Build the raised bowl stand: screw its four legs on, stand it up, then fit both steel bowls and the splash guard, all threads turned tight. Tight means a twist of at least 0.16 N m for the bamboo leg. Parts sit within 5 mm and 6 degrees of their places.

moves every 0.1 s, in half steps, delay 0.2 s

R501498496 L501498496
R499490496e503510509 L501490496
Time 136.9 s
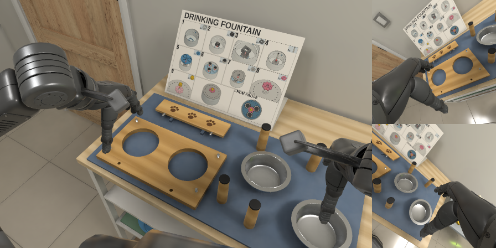C546 R560603317500600500541500591096t515488623i521606624m504606625r487607622l472604602e617566251 L466602353500600500459500409096t515512623i521394624m504394625r487393622l472396602e388593320

R500474494e504518520 L500474494502500501500e509498509
R499456496503500499500e502516526 L500456494e516492516
R499448496e497512527 L499448496e520486515
R501450498e494508525 L501446498e519478513
R503460499499500502500e493508521 L503456499e516480508
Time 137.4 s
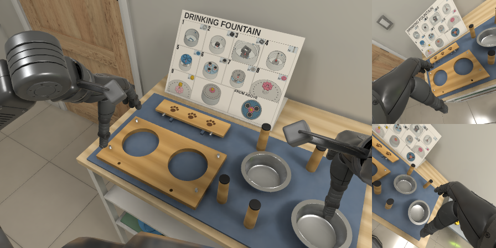C546 R560597316501600501541499591096t515488623i521606624m504606625r487607622l472604602e617568255 L466596352500600501459501409096t515512623i521394624m504394625r487393622l472396602e390592321

R504474501e493516521 L504474501e515490507
R502490501e493526521 Le514506509
R502502501498500499500e495520515 L502500501498500499500
Re498506506
hold
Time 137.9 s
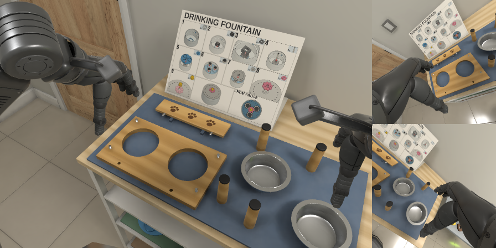C546 R560590317500600501541500591096t515488623i521606624m504606625r487607622l472604602e615572260 L466589353500600500459500409096t515512623i521394624m504394625r487393622l472396602e394588324

hold
B500501500
B501505499
B502514497
B503524496
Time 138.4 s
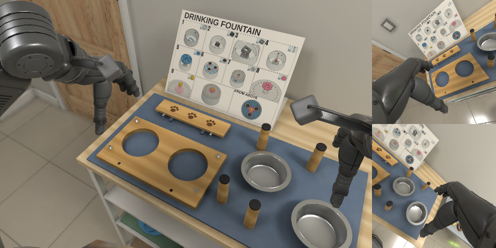C546 R560590317500600500541500591096t515488623i521606624m504606625r487607622l472604602e615573261 L466588353500600500459500409096t515512623i521394624m504394625r487393622l472396602e395589324

L493500502500500500500 B504534494
B506542493
B507549491
B508555490
B508560489
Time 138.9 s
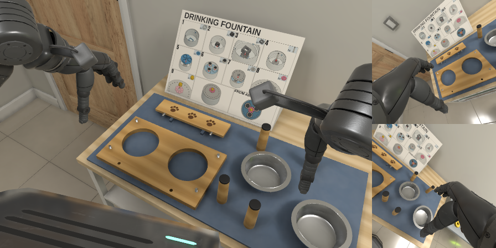C546 R549590324500600500543500590096t515488623i521606624m504606625r487607622l472604602e604573266 L455588362500600500457500410096t515512623i521394624m504394625r487393622l472396602e385589333

B509562489
B509564489
B509565488
B509563489
B509560489
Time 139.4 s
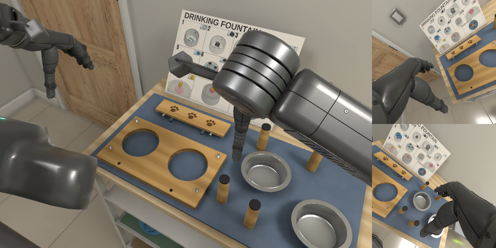C546 R525590339500600500546500589096t515488623i521606624m504606625r487607622l472604602e579573279 L433588381500600500454500411096t515512623i521394624m504394625r487393622l472396602e363589355

B508556490
B507550491
B506544492
B505535494
B503527495
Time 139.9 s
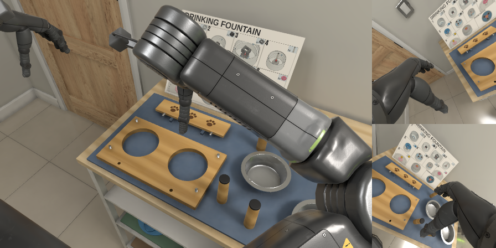C546 R504590355500600500550500587096t515488623i521606624m504606625r487607622l472604602e555573292 L413589399500600500450500413096t515512623i521394624m504394625r487393622l472396602e342589376

B502517497
B501508498
hold
hold
hold
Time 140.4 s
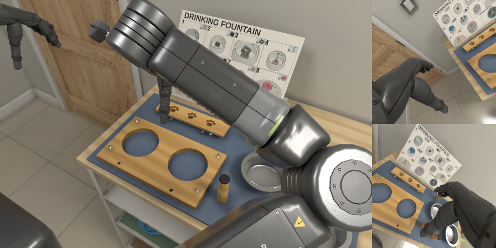C546 R497590360500600500551500586096t515488623i521606624m504606625r487607622l472604602e545573297 L407589406500600500449500414096t515512623i521394624m504394625r487393622l472396602e334589386

hold
hold
hold
hold
hold
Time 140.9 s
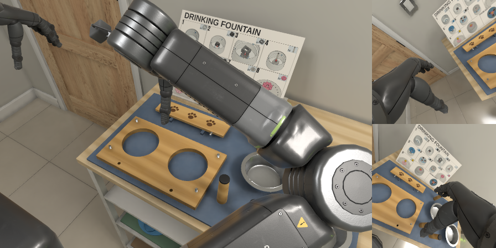C546 R497590360500600500551500586096t515488623i521606624m504606625r487607622l472604602e545573298 L407588406500600500449500414096t515512623i521394624m504394625r487393622l472396602e333589385

R517526487500484500500t500502501i500498501m500498500r500498500l500499501e522510461 L496522511500514500500t500498501i500502501m500502500r500502500l500501501
R530552478500468500500t500507501i500493501m500492500r500492500l500495503e542532425 L489546526500530500500t500493501i500507501m500508500r500508500l500505503
R539566473500460500500t500511501i500489501m500488500r500488500l500492504e544550413 L487560532500536500500t500489501i500511501m500512500r500512500l500508504
R540566473502458501500t500512500i500487500m500488500r500488500l501492504e535558413 L487558532503536499500t500488500i500513500m500512500r500512500l500508504
R540568473502460501500t500512500i500489500m500488500r500488500l501492504e528568417 L487558532503536499500t500488500i500511500m500512500r500512500l501508504
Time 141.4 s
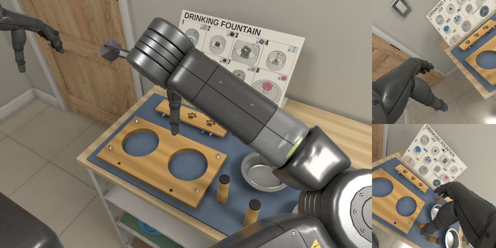C546 R501597357500600500538500593093t515493624i521600626m504601625r488601622l472601604e549575291 L406595409500600500438500421093t515507624i521400626m504399625r488399622l472399604e329591382

R540566473500460500500t500512500i500489500m500488500r500488500l500492503 L487558534500536500500t500488500i500511500m500512500r500512500l501508503
R539566473499460502500t500513500i500488500m500488500r500488500l500491502 L487560534500536500500t500487500i500512500m500512500r500512500l500509502
R538564475499460502500t500505500i500499500m500499500r500495500l500492501 L487554532500532500500t500495500i500501500m500501500r500505500l500508501
R540566475500460500500t501515499i500494500m500497500r500496500l500492500 L492534518502520501500t500485499i500506500m500503500r500505500l500508500
R540566475500460500500t500502500i500496500m500495500r500497500l500497500 Lt500498500i500504500m500504500l500502500
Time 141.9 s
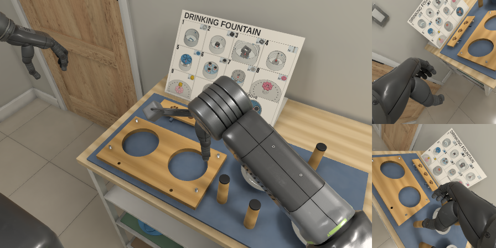C546 R511615351500600500502500600054t515512624i521581626m504582625r488582622l472587609e556591269 L402611418500600500416500445054t515488624i521419625m504418625r488418622l473413609e319594374

R540566475502460501500t500501500m500495500l500497500 L501498498500502500500t500499500r500503500l500503500
R537562477502462501500t500504500i500496500 Lt500496500i500503500m500502500
R524538485500476500500t500499500i500500499m500499500 Lt500501500i500500499m500501500
R508514494i500501500 Li500499500m500501500
Li500499500
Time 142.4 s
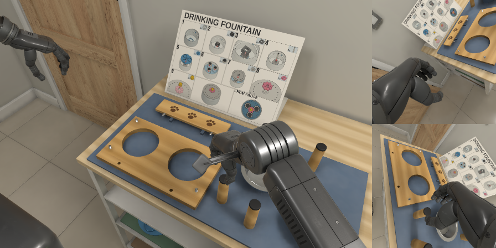C546 R521632345499600500468500595043t515519624i521576626m504578625r488578622l472580609e555597251 L402614420500600500413500451043t515481624i521424626m504422625r488422622l473420609e319595373

hold
hold
hold
R501496498
L501496496
hold
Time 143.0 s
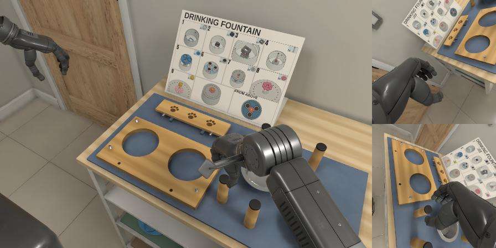C546 R521632345500600500467500594046t515517624i521578626m504578625r488578622l472580609e555598250 L402614420500600500413500451046t515484624i521423625m504422625r488422622l473420609e319595373

hold
hold
R501522498
R501546498500498500500t500502500i500497500m500497500r500497500l500498500
R501554498t500505500i500495500m500495500r500495500l500496500
R502544501i500495500m500495500r500495500l500496500
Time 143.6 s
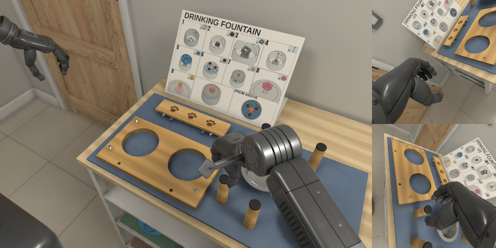C546 R521633345500600500467500594046t515517624i521578626m504578625r488578622l472580609e555598250 L402614420500600500413500451046t515484624i521423625m504422625r488422622l473420609e319595373

R502534501501500498500t500504500i500494500m500495500r500495500l500496500
R500528500t500503500i500494500m500495500r500495500l500496500
Rt500503500i500494500m500495500r500495500l500495500
R501504498t500504500i500494500m500495500r500495500l500495500
R501498498i500494500m500495500r500495500l500495500
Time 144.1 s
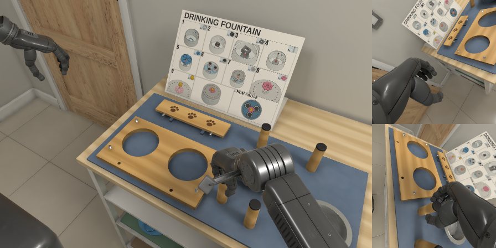C546 R521645345500600500466500594033t515522624i521570626m504570625r488571622l472574609e555601249 L402614420500600500413500451046t515484624i521423625m504422625r488422622l473420609e319595373

Rt499504500i500494500m500495500r500495500l500495500
Rt499504500i500494500m500495500r500495500l500495500
Rt500501500i500494500m500495500r500495500l500495500
Rt500503499i500498499m500499499r500493500l500492500
Rt501509498i500496498m500499499
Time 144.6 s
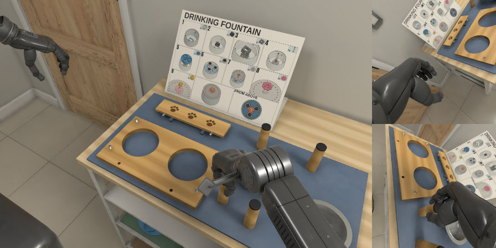C546 R521645345500600500466500594021t515526624i521561626m504563626r488563622l472566609e555602249 L402614420500600500413500451046t515484624i521423625m504422625r488422622l473420609e319595373

R500490500t502516496i500495497m500498498
R500476500i499493497m500496498
R500458500t501509498i499494498r500499500l500498500
R499450497t500508498m500495498e503480503
R499462497
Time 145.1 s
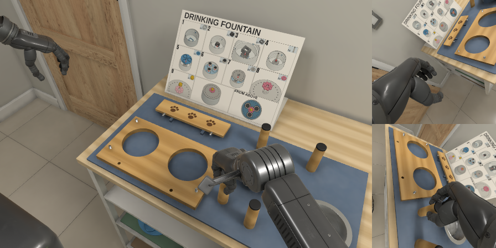C546 R521643345500600500466500594018t515529624i521560625m504563625r488556622l472558609e555601249 L402614420500600500413500451046t515484624i521423625m504422625r488422622l473420609e319595373

R501484498
hold
hold
hold
hold
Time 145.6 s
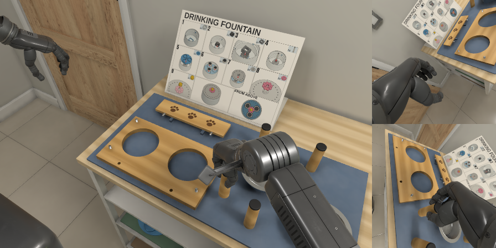C546 R521637345500600500466500594018t515528624i521560625m503563625r488555622l472556609e555598250 L402614420500600500413500451046t515484624i521423625m504422625r488422622l473420609e319595373

R471494530500494500500
R442488561500486500500
R425486580501482498500t500510498
R422486582501484498500
R422486582500484500500
R423486578500482500500e473500611
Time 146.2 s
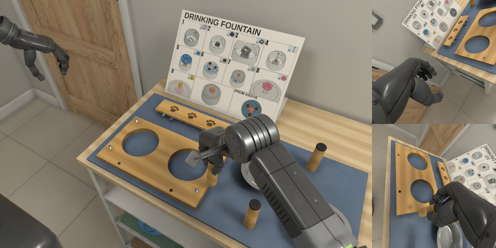C546 R512635355501600500459500591018t515528624i521560625m503563625r488555622l472556609e555601265 L402614420500600500413500451046t515484624i521423625m504422625r488422622l473420609e319595373

R423486578503482499500e466494607
R426484577503484499500
R426486577502484501500t501512497m501495499
R426486577502482501500t501513496i500493498m501494498
R423490578503482499500t501514496
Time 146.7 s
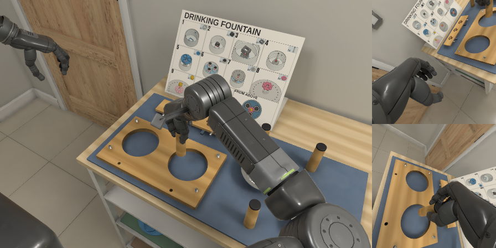C546 R492632377501600500445501584018t515528624i521560625m503563625r488555622l472556609e547602294 L402614420500600500413500451046t515484624i521423625m504422625r488422622l473420609e319594373

R423494578501482498500i500492498
R423504578500482500500
R426512577502484501500e422494575
R429518573502486501500
R433518568503486499500
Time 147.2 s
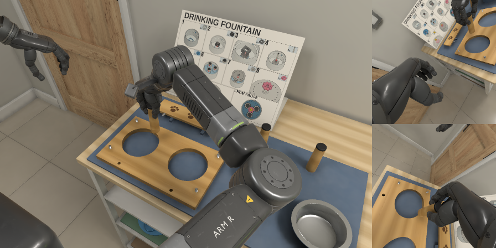C546 R472631398502600499432502574018t515529624i522559626m504563626r488555622l472556609e530601318 L402614420500600500413500451046t515484624i521423625m504422625r488422622l473420609e319594373

R444518555503486499500
R458512543502490501500e438490534
R480506523e466488518
hold
L503498497
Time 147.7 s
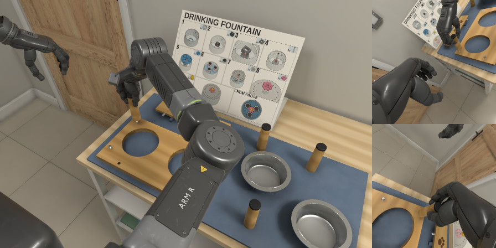C546 R456636415502600500424502565018t515529624i522559626m504563626r488555622l472556609e510599333 L402614420500600500413500451046t515484624i521423625m504422625r488422622l473420609e319595373

R501496496502500501500
hold
R504498499
R509502499499500502500
hold
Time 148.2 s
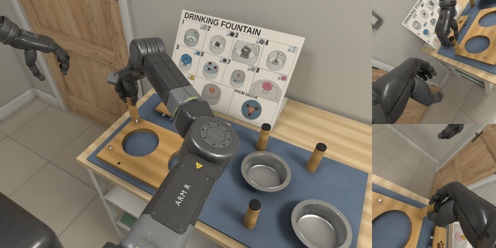C546 R455636416502600501424501565018t515529624i522559626m504563626r488555622l472556609e509598333 L402614420500600500413500451046t515484624i521423625m504422625r488422622l473420609e319595373

R505504497
R501508496
R501512496
R501514498t502513496m500493497
R501512498500506500500
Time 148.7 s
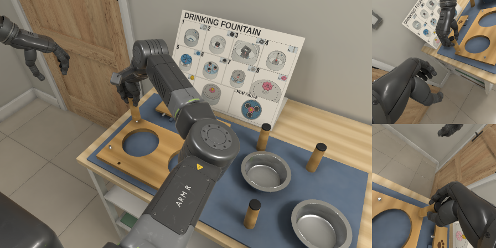C546 R456638416501600500424501565018t515529624i522559626m504563626r488555622l472556609e510600333 L402614420500600500413500451046t515484624i521423625m504422625r488422622l473420609e319595373

R501506498500534500500
R500500500500566500500t501511498i499494498m501494498
R500498500501586498500t501510498
R500498500500592500500t501511498e494488506
R502498501500590500500t502512497i499493498
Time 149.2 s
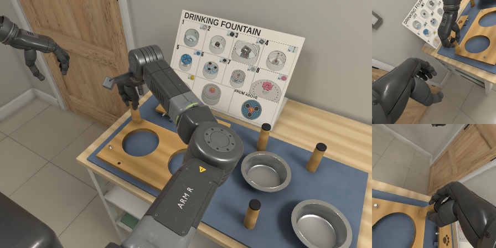C546 R456640416501600500441501580017t515528624i522559626m504563625r488555622l472556609e512600332 L402614420500600500413500451046t515484624i521423625m504422625r488422622l473420609e319595373

R502498501500560500500t502513496m500493497
R501498498
hold
hold
hold
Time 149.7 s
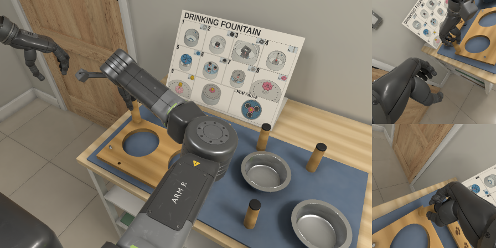C546 R456640417501600499495501600017t516529624i521559626m504563625r488555622l472556609e510598333 L402614420500600500413500451046t515484624i521423625m504422625r488422622l473420609e319595373

Rt501510498i499495498m500495498
Rt500503499i500498499m500498499
R501496496t500499500i500501500m500501500r500501500l500501500
R501488496t500499500i500501500m500501500r500502500l500502500
R508454496500494500500t500498500i500502500m500502500r500503500l500503500
R517418493502486501500t500498500i500502500m500502500r500503500l500503500
R547414484502480501500t500495500i500506500m500505500r500507500l500507500
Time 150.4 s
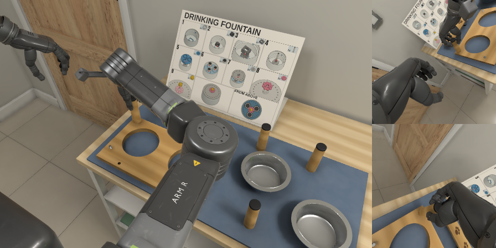C546 R456639417501600499494501600021t516527624i521561626m504565626r488557622l472558609e510598333 L402614420500600500413500451046t515484624i521423625m504422625r488422622l473420609e319595373

R576438475499478502500t500490500i500514499m500510500r500517500l499515500
R599468470499480502500t500490500m500511499r500515500l500515500e570492456
R606488468500482500500t499494500l501514500e570500449
R608498466500482500500m500503500r500506500e566508446
R608498466500482500500
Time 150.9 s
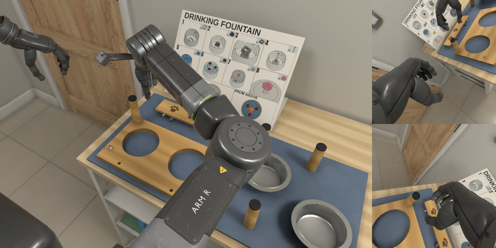C546 R473624412501600500478500597044t516517624i521576625m504576625r488573622l471574610e521592327 L402614420500600500413500451046t515484624i521423625m504422625r488422622l473420609e319595373

R608498466500482500500
R608496468500482500500
R610500467500482500500
R608500466499482502500
R608500466499482502500
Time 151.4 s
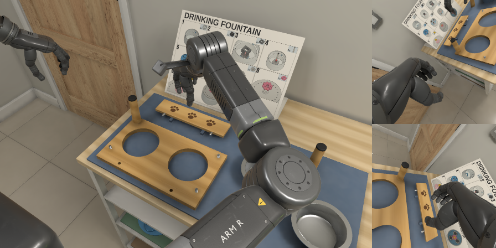C546 R501624404501600500462500593047t515516624i521577625m504578625r488578622l473580610e537595313 L402614420500600500413500451046t515484624i521423625m504422625r488422622l473420609e319595373

R608504466500480500500e524498466
R608510466501482498500
R606514468501484498500
R606522468500484500500
R605526470500482500500
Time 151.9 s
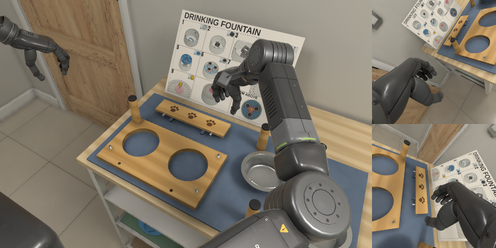C546 R529626396501600500448500585047t515516624i521577625m504577625r488578622l473580610e544596302 L402614420500600500413500451046t515484624i521423625m504422625r488422622l473420609e319595373

R599528470500484500500
R585522473500486500500
R552512482500490500500
hold
hold
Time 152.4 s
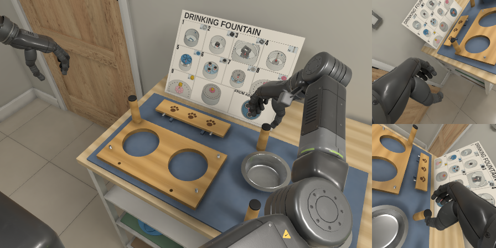C546 R554632388499600500437499577047t515516624i521577625m504577625r488578622l473580610e545598301 L402614420500600500413500451046t515484624i521423625m504422625r488422622l473420609e319595373

hold
R501522498501502498500
R503544497t500504500i500498500m500497500r500497500l500499500
R503552497t500506500i500496500m500495500r500495500l500497500
R501542498i500496500m500495500r500494500
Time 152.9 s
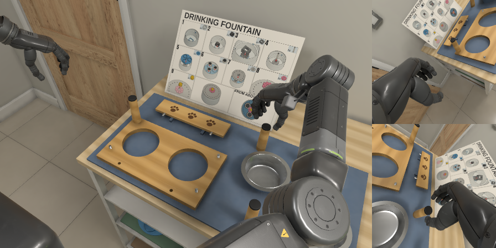C546 R555636388500600500436500577047t515516624i521577625m504577625r488578622l473580610e544598302 L402614420500600500413500451046t515484624i521423625m504422625r488422622l473420609e319595373

R499534497t500504500i500496500m500495500r500494500l500497500
R501524496t500503500i500496500m500495500r500494500l500497500
R501512496501502498500t500503500i500496500m500495500r500494500l500496500
Rt500503500i500496500m500495500r500494500
Rt500503500i500496500m500495500r500494500l500496500
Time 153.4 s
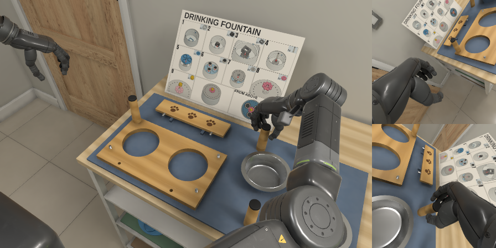C546 R555645388501600500436500577032t515523624i521571625m504569625r488568622l472575610e544604301 L402614420500600500413500451046t515484624i521423625m504422625r488422622l473420609e319595373

Rt500504500i500496500m500495500r500494500l500496500
Rt500504500i500496500m500494500r500494500l500496500
Rt500504500i500496500m500494500r500494500l500495500
Rt500499500i500496500m500500499r500494500l500495500
R501496498i500496500r500494500l500494500
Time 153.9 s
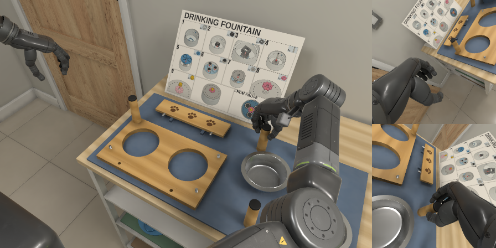C546 R555645388501600500437500578022t515527624i521565625m504562626r488559622l472569610e544604300 L402614420500600500413500451046t515484624i521423625m504422625r488422622l473420609e319595373

R501488498i500496500r500495499l500494500e503486505
R501476498t500504500i499500500m500498500r500503499l500494500
R501458498500500500500t500510498i499499499
R499450497t500509498i500499499
R499462497t500508498i500497499m501495498r500500501l500499500
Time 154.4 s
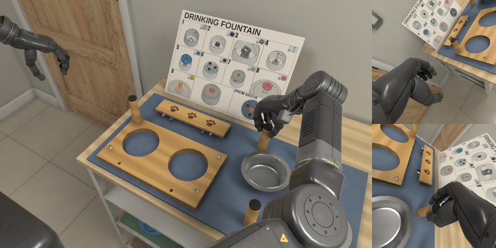C546 R555643388501600500437500578021t515526625i521561625m504563626r488554621l472560610e544602300 L402614420500600500413500451046t515484624i521423625m504422625r488422622l473420609e319595373

Rt500508498i500495499m501493497
Rt500509498r500499500
R501498498
R492496497
R459492497
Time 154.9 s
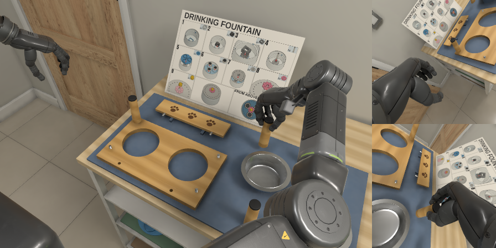C546 R555637388501600500437501578018t516529624i521560625m504563626r488556622l472558610e544599301 L402614420500600500413500451046t515484624i521423625m504422625r488422622l473420609e319595373

R421488497
R398486496503500499500
R394484496
R392486496502500501500e506502489
R393484498502500501500
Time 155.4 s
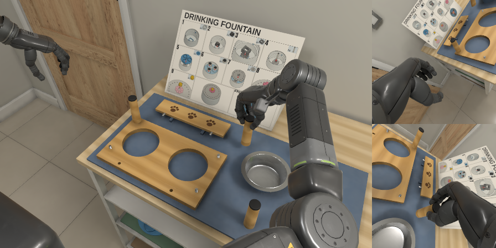C546 R539635388502600501437500577018t516529624i521560625m504563626r488556621l472558610e546601297 L402614420500600500413500451046t515484624i521423625m504422625r488422622l473420609e319595373

R394484496502500501500t500510498
R392484496m500493497
R394486496502500501500
R394486496
R394486496504500501500
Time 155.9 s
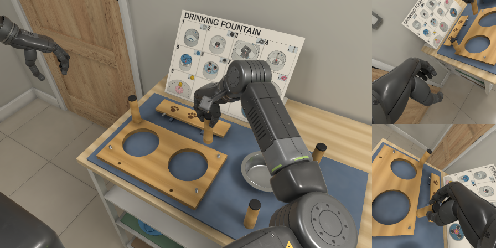C546 R510631388502600502437500577018t516529625i521560625m504563626r488556621l472558610e546602297 L402614420500600500413500451046t515484624i521423625m504422625r488422622l473420609e319595373

R394486496e480490535
R394486496503498499500
R394488496
R394496496502500501500
R394502496
